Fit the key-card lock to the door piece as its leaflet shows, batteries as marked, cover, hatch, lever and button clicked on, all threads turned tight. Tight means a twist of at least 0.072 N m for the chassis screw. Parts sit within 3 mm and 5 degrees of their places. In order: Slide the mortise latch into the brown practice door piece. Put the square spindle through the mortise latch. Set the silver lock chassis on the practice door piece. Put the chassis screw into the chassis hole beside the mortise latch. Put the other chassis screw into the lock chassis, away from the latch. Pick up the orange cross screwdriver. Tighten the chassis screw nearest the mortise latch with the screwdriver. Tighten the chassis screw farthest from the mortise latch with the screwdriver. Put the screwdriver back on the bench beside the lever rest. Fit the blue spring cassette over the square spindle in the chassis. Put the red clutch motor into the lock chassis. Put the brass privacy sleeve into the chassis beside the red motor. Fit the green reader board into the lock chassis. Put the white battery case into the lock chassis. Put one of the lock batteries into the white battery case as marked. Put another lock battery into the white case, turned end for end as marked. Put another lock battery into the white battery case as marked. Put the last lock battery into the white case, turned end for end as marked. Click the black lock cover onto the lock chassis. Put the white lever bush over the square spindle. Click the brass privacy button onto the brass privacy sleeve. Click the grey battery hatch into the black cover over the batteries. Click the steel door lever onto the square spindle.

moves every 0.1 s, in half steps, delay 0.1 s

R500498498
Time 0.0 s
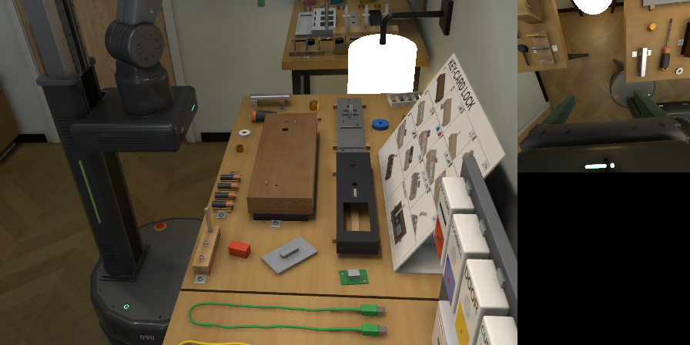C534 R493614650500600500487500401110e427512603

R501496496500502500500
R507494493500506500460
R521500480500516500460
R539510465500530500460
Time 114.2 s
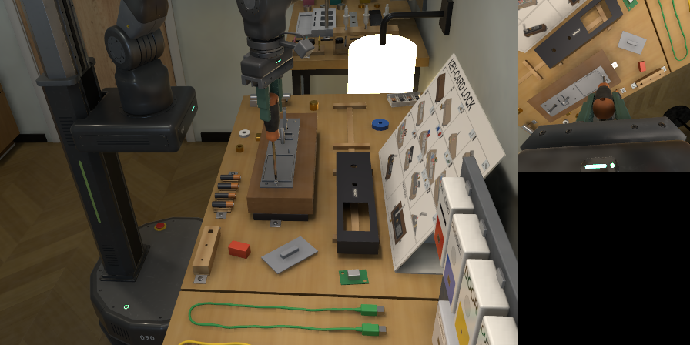C534 R493622478500600500443500418031e445521544

R498498502500384500500
R498498502500384500500
R498498502500386500500
R498498502500386500500
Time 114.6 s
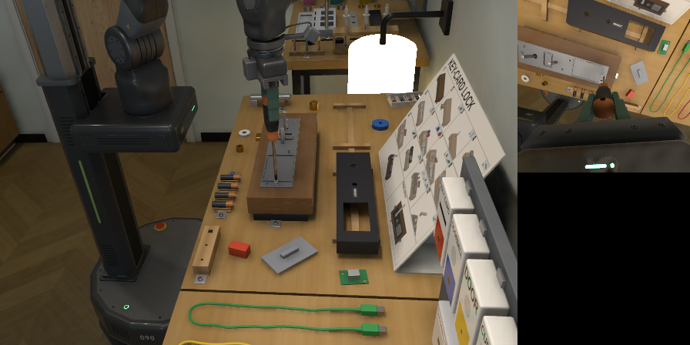C534 R493623478500600500533500406031e445521544

R498500502500392500500
R498508502498432500500
R498512502498482500500
R498508502500542500500
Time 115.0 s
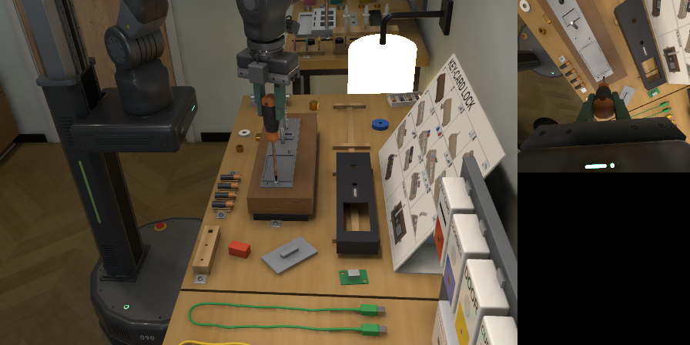C534 R493623477500600500587500450031e445521544

R498504500500590498500
R498502502500614498500
R500502502498618500500
R500502502498618500500
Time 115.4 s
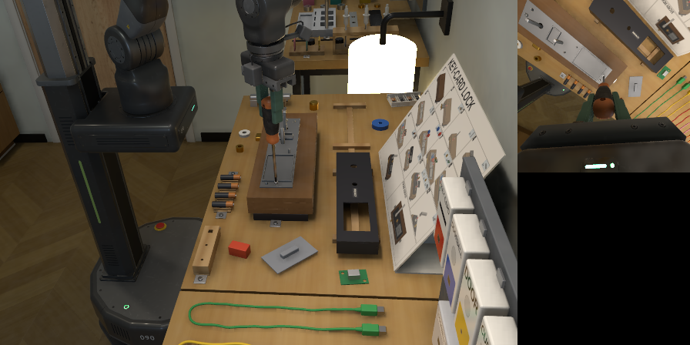C534 R493624478500600500559500419031e445521544

R500502500500618498500
R498502500500618498500
R500502500498618498500
R500504502498618500500
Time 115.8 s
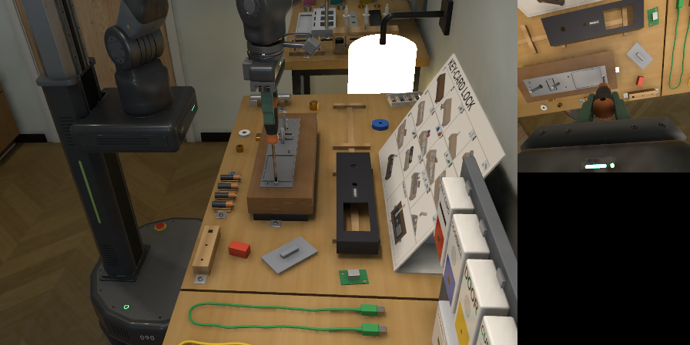C534 R493624478500600500478500402031e446521544

R500504500498618500500
R498504500498618498500
R498504500498618498500
R498504500498618498500
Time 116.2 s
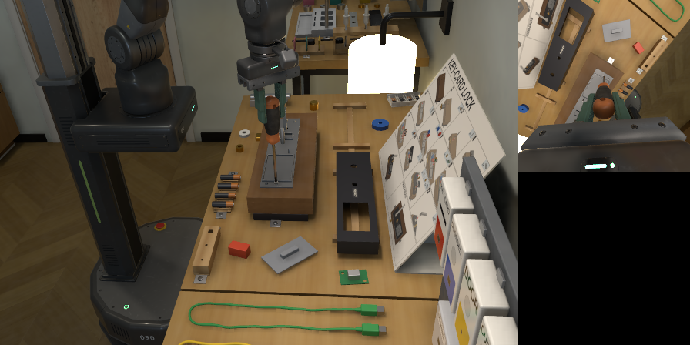C534 R493624478500600500408500462031e446521544

R500504500498618500500
R500504500498618500500
R498504500498618500500
R498504500498618498500
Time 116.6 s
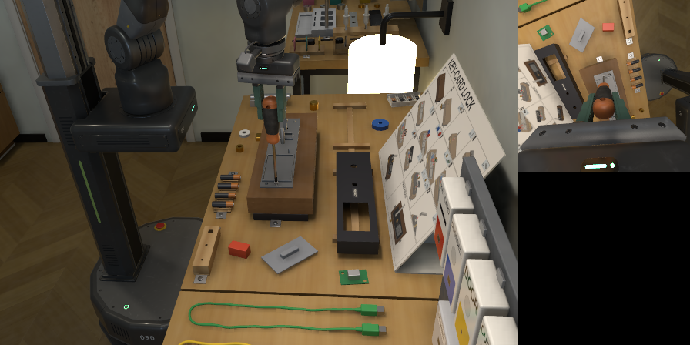C534 R493624478500600500410500544031e446521544

R498504500498620500500
R498504500498620500500
R498504500498618500500
R498504500498618500500
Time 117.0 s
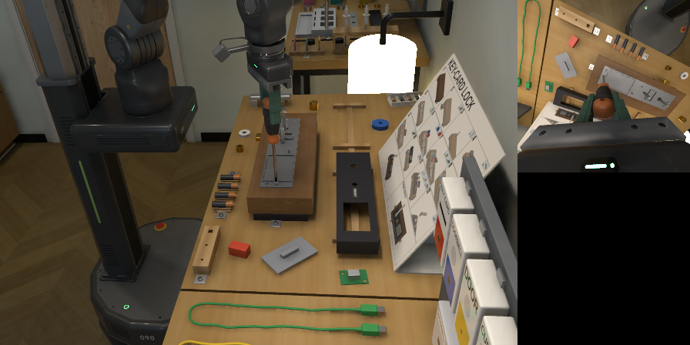C534 R493624478500600500475500597031e446521544

R498504500498610500500
R498504500498570500500
R498504502498528500500
hold
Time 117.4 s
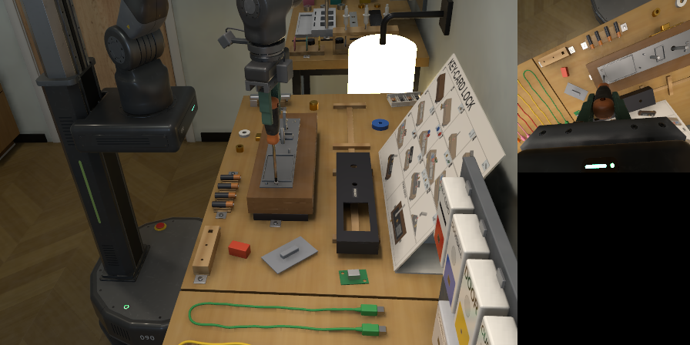C534 R493624478500600500544500590031e446521543

hold
R498496500500496500500
R498488500500484500500
R498484500498446500500
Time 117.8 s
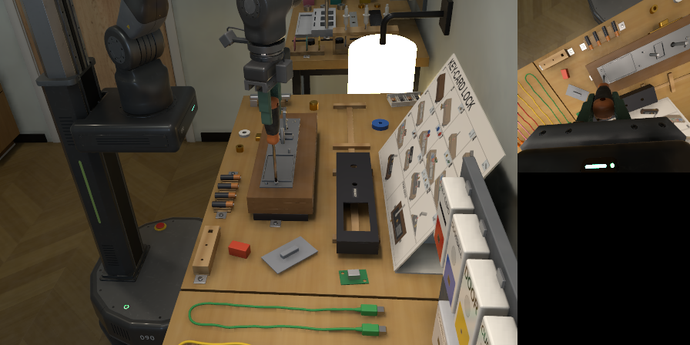C534 R493624478500600500545500589031e446521544

R498488502498408500500
R499494504500388500500
R499496504500386500500
R498498502500386500500
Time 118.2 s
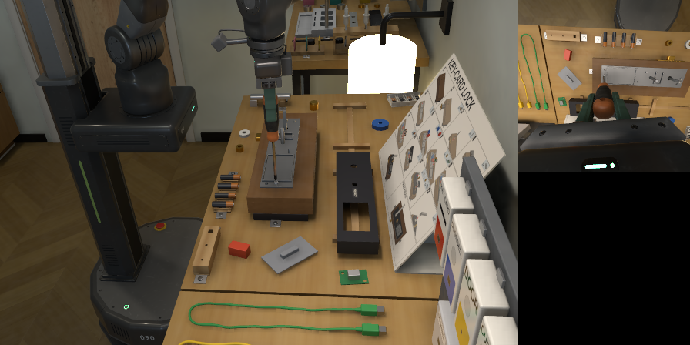C534 R493623477500600499500501600031e445521544

R498498502500386500500
R498498502500384500500
R499498504500384500500
R497498505500386502500
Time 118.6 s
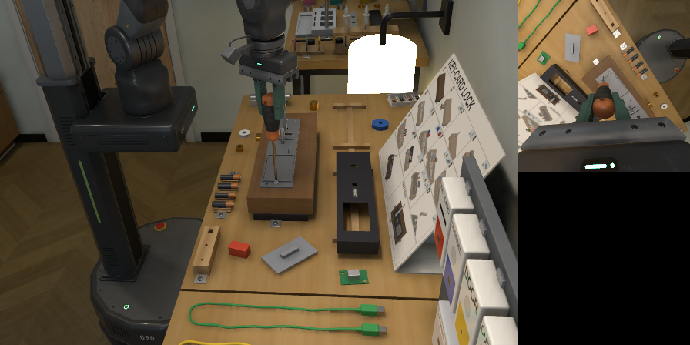C534 R493622477500600500419500558031e445521544

R496498503500386502500
R498498502500384500500
R498500502500384500500
R498498502500386500500
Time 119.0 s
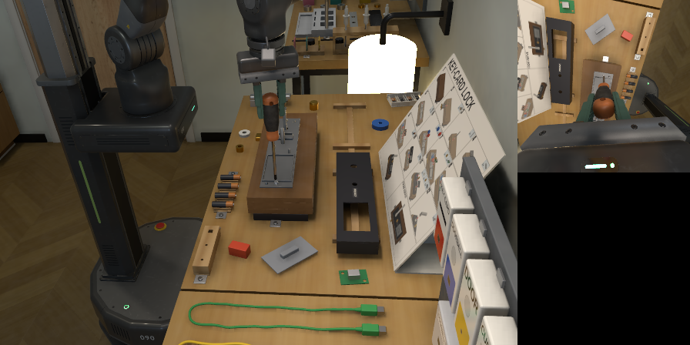C534 R493623478500600500402500478031e445521544

R498498502500386500500
R498498502500386500500
R496498503498386500500
R496498503498384500500
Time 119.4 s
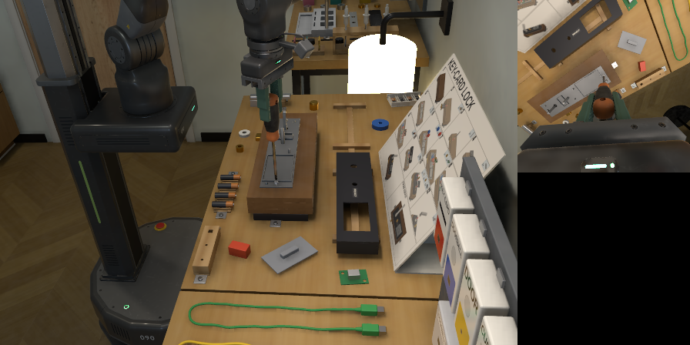C534 R493623478500600500451500413031e445521544

R498498502500384500500
R500498502500386500500
R498498502500386500500
R498498502500384500500
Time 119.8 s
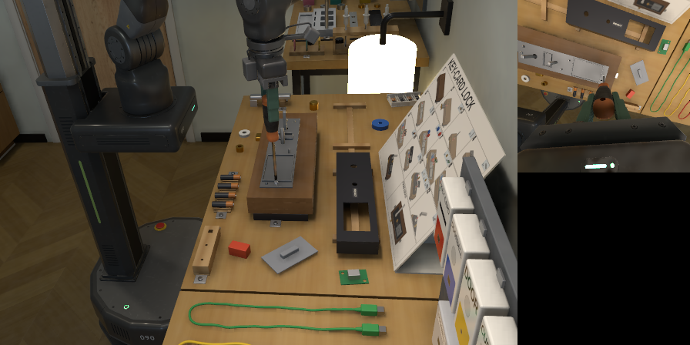C534 R493623477500600500533500406031e445521544

R498500502500392500500
R498506502500432500500
R498512502498482500500
R498510502498544500500
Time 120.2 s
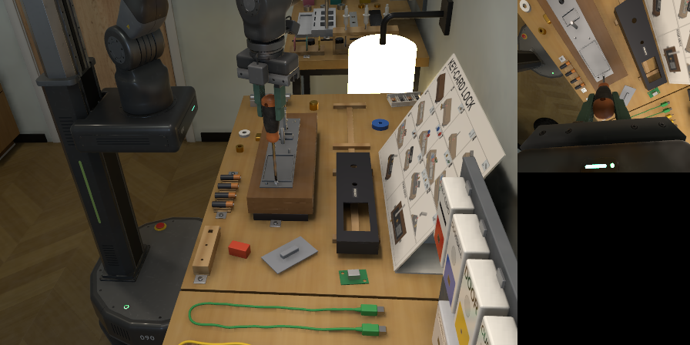C534 R493623477500600500585500448031e445521544

R498504502500590500500
R498504500500612500500
R498504502500618500500
R498504502498618500500
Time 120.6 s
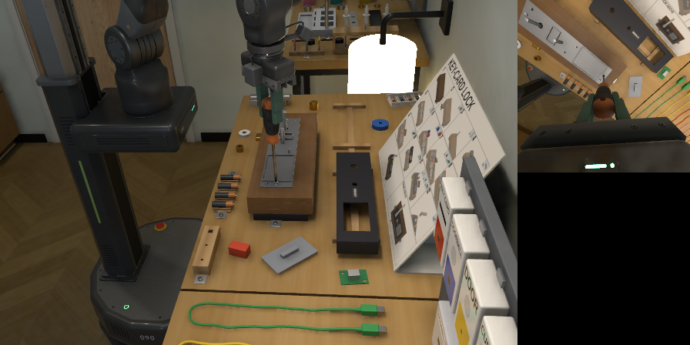C534 R493625478500600500551500414031e446521543

R498504502498618500500
R498504502500618498500
R498504500500618498500
R500504502500618500500
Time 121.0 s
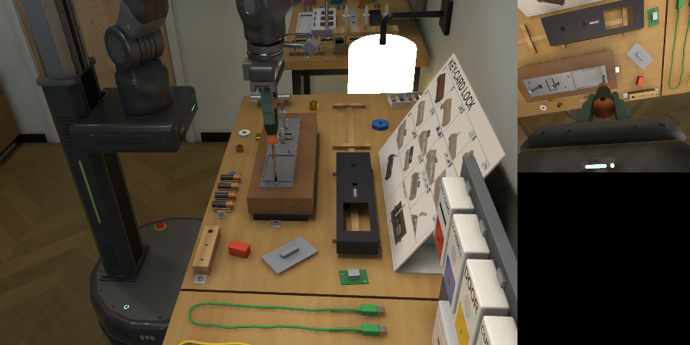C534 R493625478500600500468500405031e445521544

R500504502500618500500
R500504502498618500500
R500504500498620500500
R500504500500620500500
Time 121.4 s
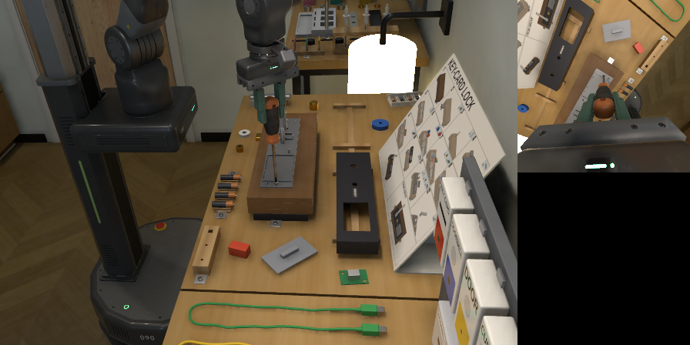C534 R493625478500600500412500452031e446521544

R498504500498618498500
R498504502498618498500
R500504500498618500500
R500504500500618500500
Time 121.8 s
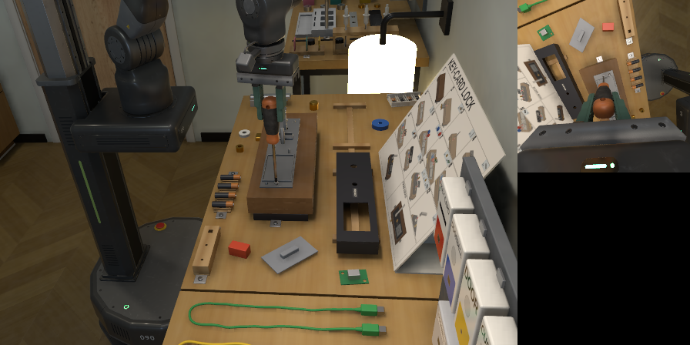C534 R493625478500600500410500545031e446521544

R498504500498618500500
R498504500498618500500
R498504500498618500500
R498504500498618500500
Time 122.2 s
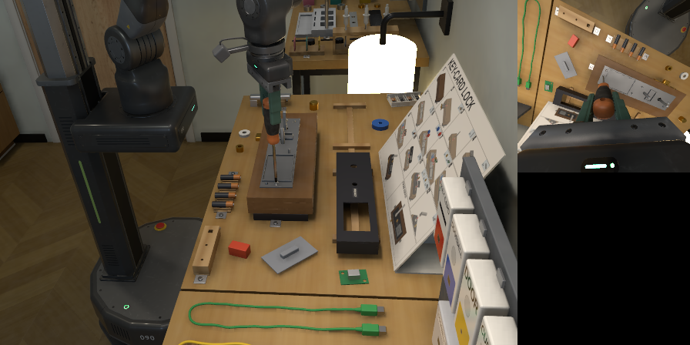C534 R493625478500600500475500597031e446521543

R498504500498610500500
R498504500498572500500
hold
R498504500498506500500
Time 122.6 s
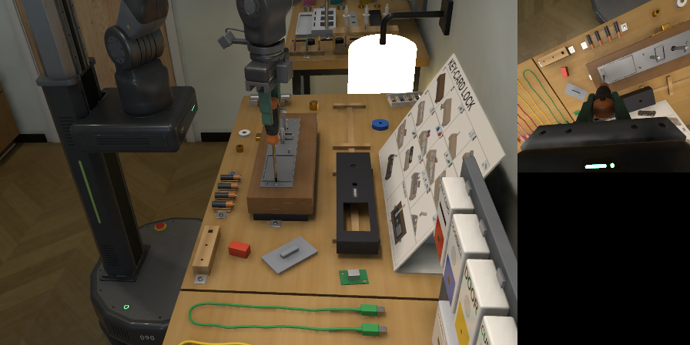C534 R493625478500600500544500590031e446521543

hold
R498502500
R498496502498496500500
R498488502498484500500
R498484502498446500500
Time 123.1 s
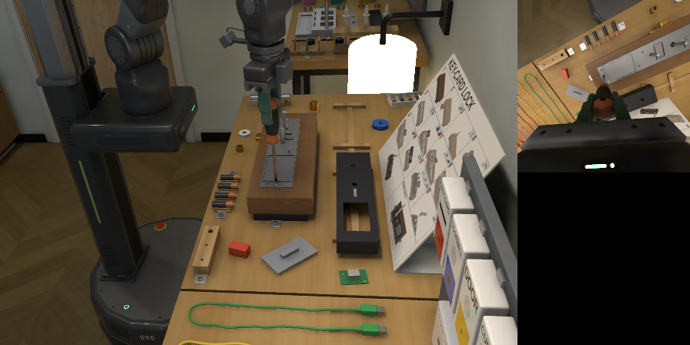C534 R493625478500600500545500589031e446521544

R500488502500408500500
R500494502500390500500
R498498502500386500500
R497498505500384500500
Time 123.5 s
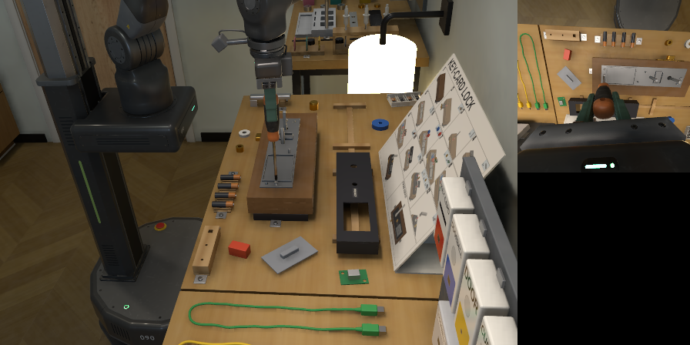C534 R494623477500600500490500599031e445521544

R497498505500384500500
R498498502500386500500
R498498502500386500500
R498498502500386502500
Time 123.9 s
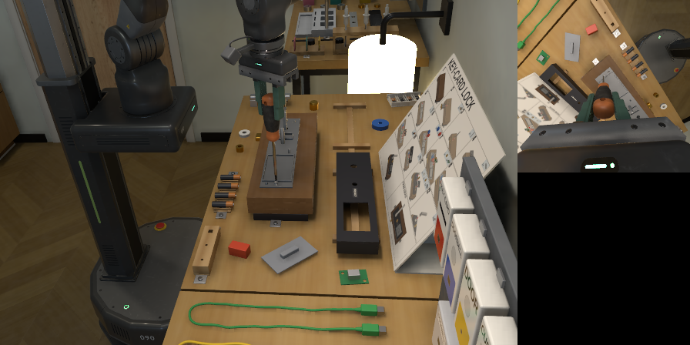C534 R493623478500600500419500558031e445521544

R496498503498384500500
R498498502500384500500
R496498503500386500500
R498498502500386500500
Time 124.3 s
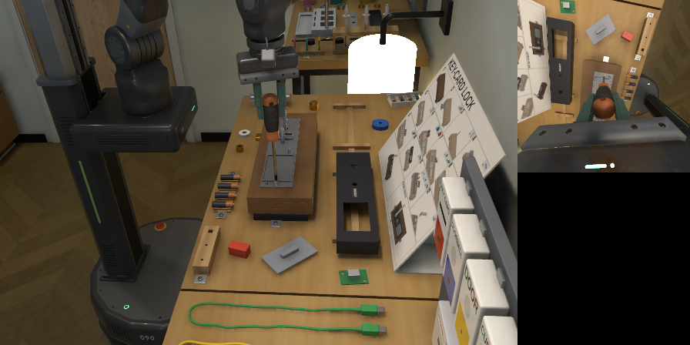C534 R493623478500600500402500478031e445521544

R496498503498386500500
R498498502498384500500
R498498502500384500500
R498498502500386500500
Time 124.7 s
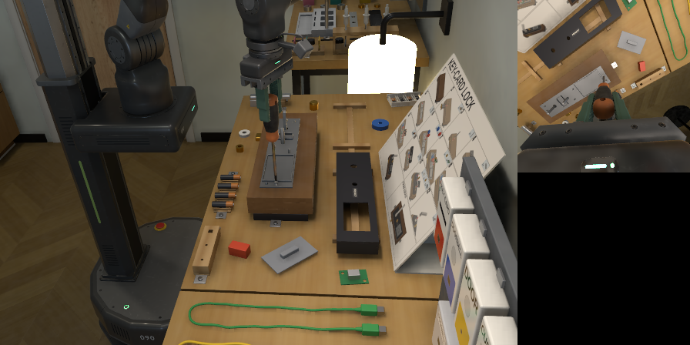C534 R493623478500600499452500413031e445521544

R498498502500386500500
R498498502498384500500
R498498502498384500500
R498498502500386500500
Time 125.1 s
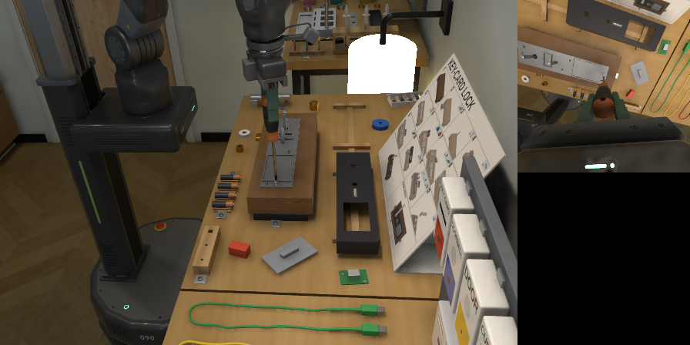C534 R493623478500600500523500403031e445521544

R498500502500394500500
R498508500500432500500
R498512502498482500500
R498510502500542500500
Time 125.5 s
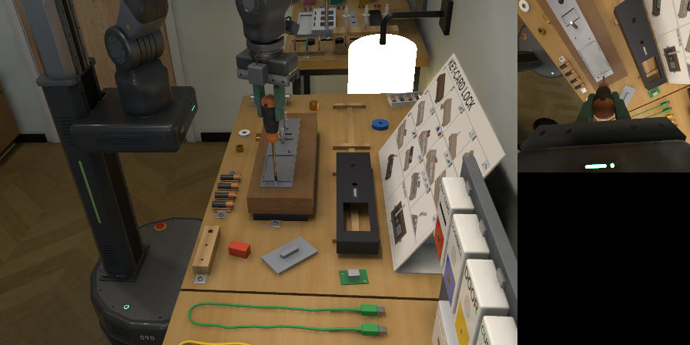C534 R493624477500600500587500450031e445521544

R498504502500590500500
R498504502500612500500
R498504502498618500500
R498504502498618500500
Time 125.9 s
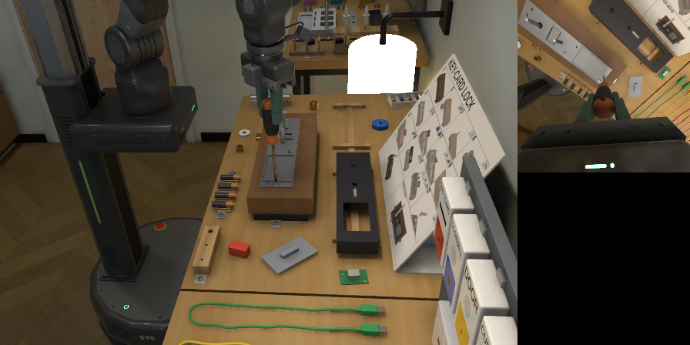C534 R493625477500600500559500419031e446521543

R498504502500618500500
R500504502500618498500
R500504502498618498500
R500504502498618500500
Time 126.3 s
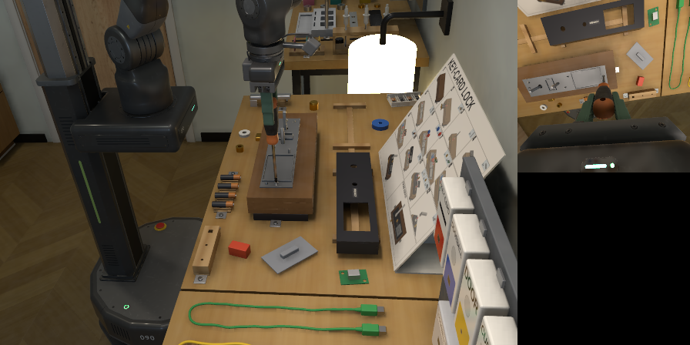C534 R493625478500600500479500402031e446521544

R500504500500618498500
R500504500500618498500
R500504500498620498500
R500504500498620500500
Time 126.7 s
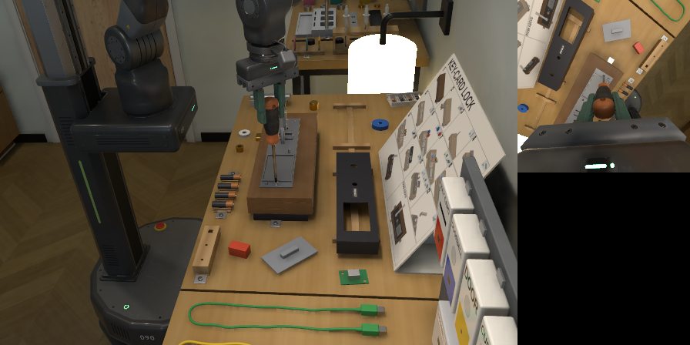C534 R493625478500600500408500461031e446521543

R500504500498618500500
R498504500498618500500
R498504500498618498500
R498504500498618500500
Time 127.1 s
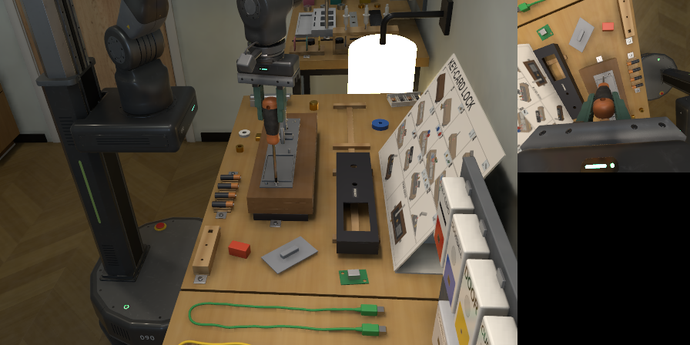C534 R493625478500600501406500535031e446522543

R500504500498618500500
R498504500498618500500
R498504500498618500500
R498504500498618500500
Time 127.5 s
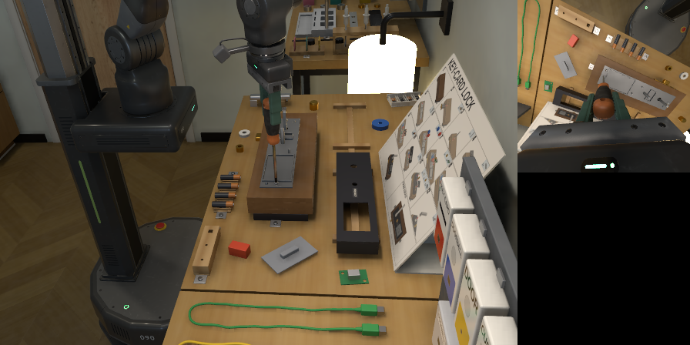C534 R493625478500600500474500597031e446521543

R498504500498610500500
R498504500498572500500
hold
hold
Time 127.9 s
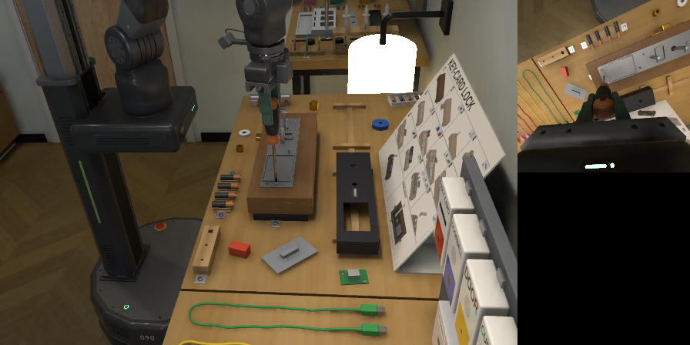C534 R493625478500600500544500590031e446521543

R498504500498502500500
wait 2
R498496502498496500500
R498488502498482500500
R498486502498446500500
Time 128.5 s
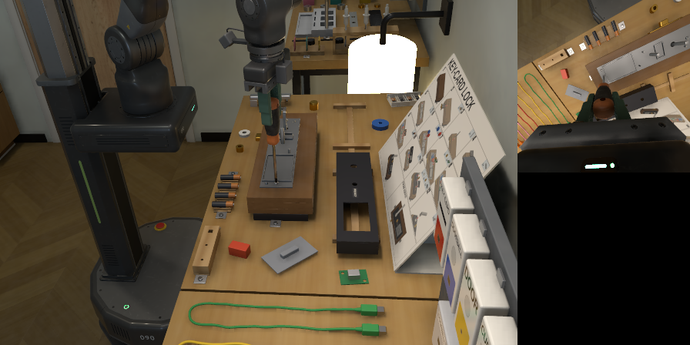C534 R493625478500600500545500589031e446521543

R498488502498408500500
R498494502500390500500
R499496504500386502500
R499498504500386502500
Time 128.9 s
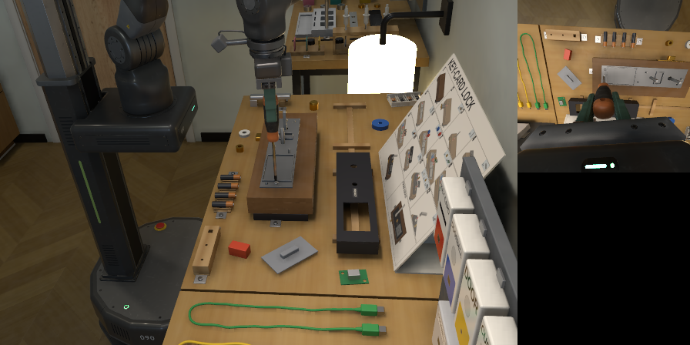C534 R493623477500600499500501600031e445521544

R499498504500386500500
R498498502500384500500
R496498503500384500500
R496498503500386500500
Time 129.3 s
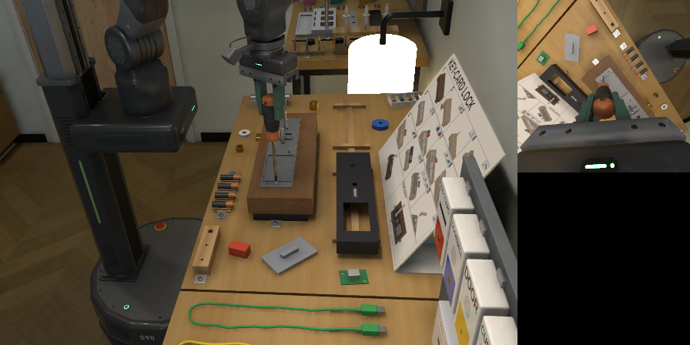C534 R493623478500600499419500558031e445521544

R496498503500386500500
R498498502500386500500
R498498502500384500500
R498498502500384500500
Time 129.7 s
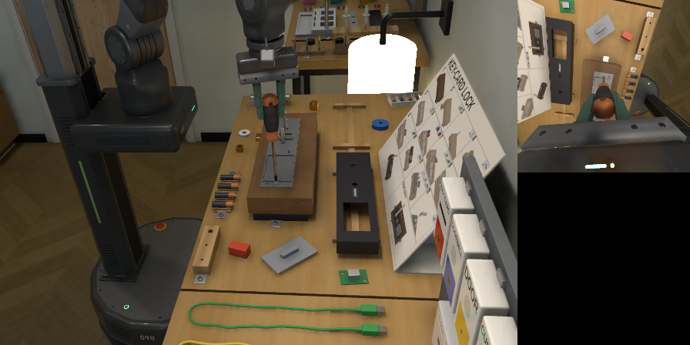C534 R493623478500600500402500478031e445521544

R496498503498386500500
R496500501498386500500
R498498502500384502500
R500498500500384502500
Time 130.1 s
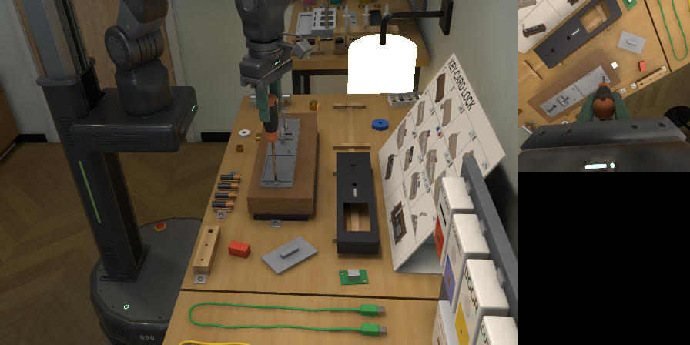C534 R493623478500600500451500413031e445521544

R500498502500386500500
R498498502500386500500
R496498503498386500500
R498498502500384500500
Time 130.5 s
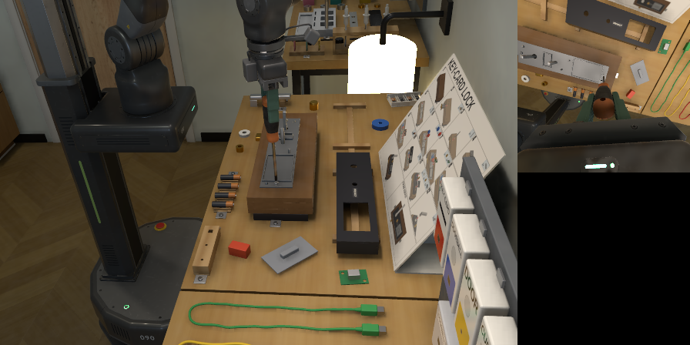C534 R493623477500600500533500406031e445521544

R498500502500392500500
R498506500500432500500
R498512502500482500500
R498510502500544498500
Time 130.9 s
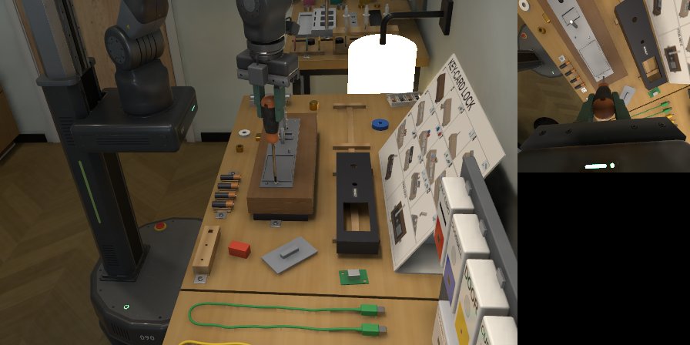C534 R493624477500600500585500448031e445521544

R498504502498590500500
R498504502498612500500
R498504502500618500500
R498504502500618500500
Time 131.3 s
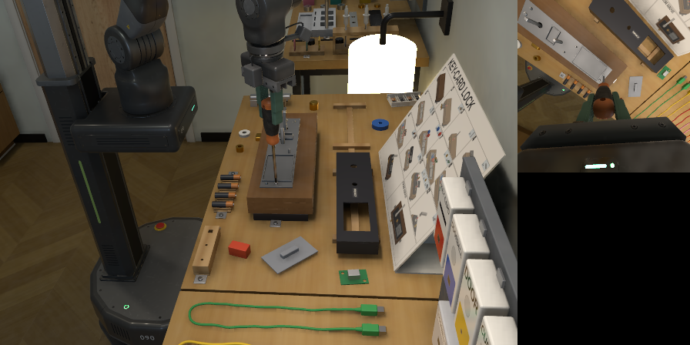C534 R493625478500600500551500414031e446521543

R498504502500618500500
R498504502498618500500
R498504502498618500500
R500504502498618500500
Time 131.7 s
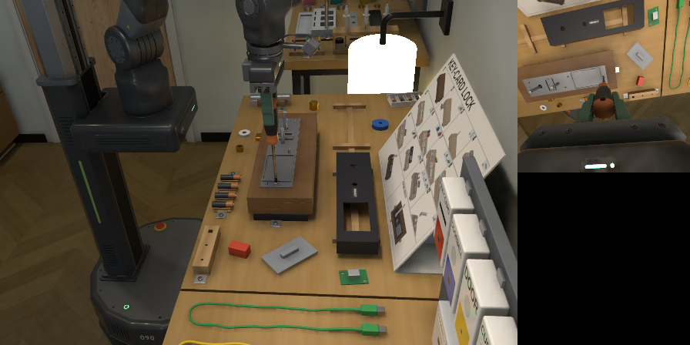C534 R493625478500600500468500405031e446521544

R500504502500618500500
R500504502498618500500
R498504502498620498500
R498504500498620498500
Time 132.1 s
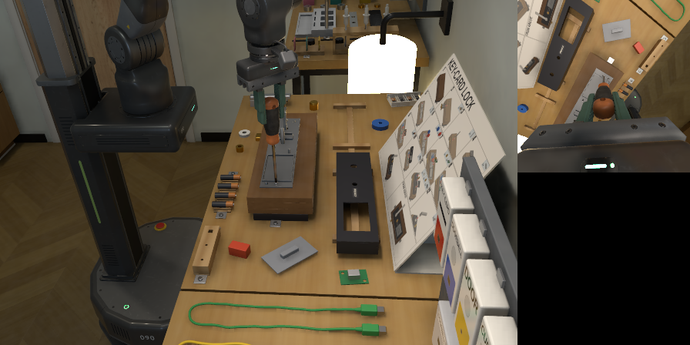C534 R493625478500600500408500461031e446521544

R500504500500618500500
R500504500500618500500
R500504500498618500500
R500504500498618500500
